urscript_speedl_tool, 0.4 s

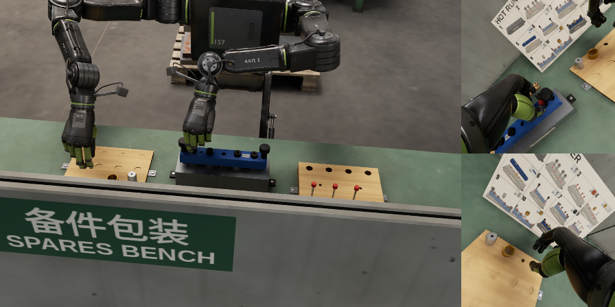R -340 971 1013, 0 100 0, -7 0 -100, 25, tips 15 27 125, 24 67 125, 6 67 125, -10 40 66, -22 39 59. L -63 944 1049, 0 100 0, 25 0 97, 5, tips 15 -33 125, 16 -62 125, 6 -44 70, -10 -40 62, -20 -37 57. Base. Camera 1869, 3 68 73, 100 -4 0

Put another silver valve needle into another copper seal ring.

speedl(in_tool([0.000, 0.000, 0.000, 0.00, 0.00, 0.00]), a=5) # right
rq_move(187) # right
set_thumb([0.000, 0.000, 0.000]) # right
set_index([0.000, 0.000, 0.000]) # right
set_middle([0.000, 0.000, 0.000]) # right
set_ring([0.000, 0.000, 0.000]) # right
set_little([0.000, 0.000, 0.000]) # right
speedl(in_tool([0.000, 0.001, 0.001, 0.00, 0.00, 0.00]), a=5) # left
rq_move(199) # left
set_thumb([0.000, 0.015, -0.001]) # left
set_index([-0.001, -0.013, 0.000]) # left
set_middle([0.000, 0.000, 0.008]) # left
set_ring([0.001, 0.000, 0.008]) # left
set_little([-0.004, -0.003, 0.006]) # left
set_base([0.000, 0.000, 0.000])
